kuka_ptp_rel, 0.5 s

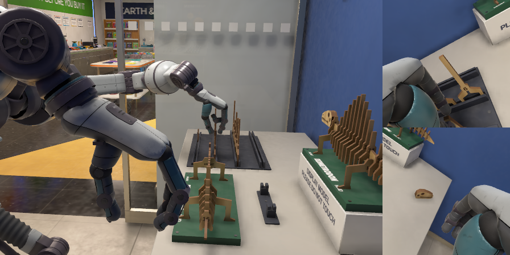R joints 123 87 -63 112 83 -79 24, 652 -519 248, 0 -1 -100, 100 0 0, 50, tips 22 23 153, 30 93 155, 6 94 154. L joints 120 63 -74 116 56 -82 64, 770 306 131, 5 1 -100, -98 -21 -6, 4, tips 21 -40 153, 24 -76 155, 9 -54 93. Torso joints 284. Base. Camera 754 -917 489, -6 96 -28, 100 7 1

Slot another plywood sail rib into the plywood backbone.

R: PTP_REL {A1 -0.03, A2 -0.02, A3 -0.03, A4 -0.07, A5 0.00, A6 0.04, A7 -0.04}
L: PTP_REL {A1 -0.38, A2 -0.01, A3 -0.08, A4 0.03, A5 -0.35, A6 0.23, A7 0.16}
L: GRIP(4.1)
L: SET_index({index_x 0.0, index_y 1.5, index_z 0.0})
